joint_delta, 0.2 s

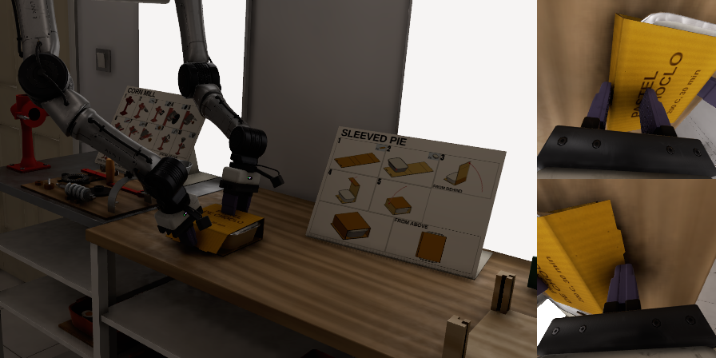R joints 23 14 -52 52 58 -51 13, 434 -106 29, -2 41 -91, 4 -91 -41, 0. L joints 11 -2 -21 64 16 -70 19, 426 61 62, 1 -24 -97, 4 -97 24, 40. Torso joints 709. Base. Camera 1366 -999 536, -60 76 -27, 77 63 5

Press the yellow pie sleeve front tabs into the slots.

R504483491488475504522500 L499504505500514501490501 B500500500
